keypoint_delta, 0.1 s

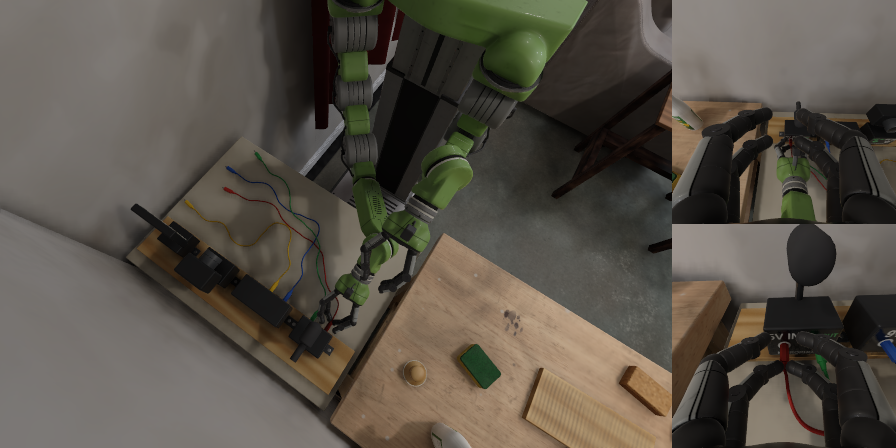R 25 944 67, -50 48 -72, -82 0 57, 27, tips 18 -21 146, 18 21 146, -18 9 144, -18 -8 145. L 107 660 132, -48 50 -72, -83 0 56, 26, tips 18 21 146, 18 -21 147, -18 -21 147, -18 21 147. Base. Camera 1007, 4 93 35, 100 -4 0

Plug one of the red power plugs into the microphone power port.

R501500501496499502503499497m500516503r500483502 L500500500496500502504500497t500500500i500500500m500500500r500500500 B500500500
